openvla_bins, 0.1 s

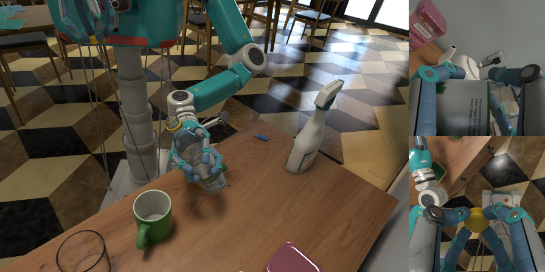R -221 -206 512, 11 83 55, -64 -36 68, 24, tips 0 -19 122, 19 0 122, 0 18 122, -19 0 122. L -8 67 493, 24 66 -71, 36 -74 -56, 36, tips 0 27 119, 27 0 120, 0 -23 120, -22 0 119. Camera 544, 6 -77 -64

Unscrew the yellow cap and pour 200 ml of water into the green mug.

128 128 128 128 128 128 18 128 128 128 128 128 128 128 128 128 128 128 128 130 137 126 131 136 117 43 128 128 128 128 128 128 128 128 128 128 128 128
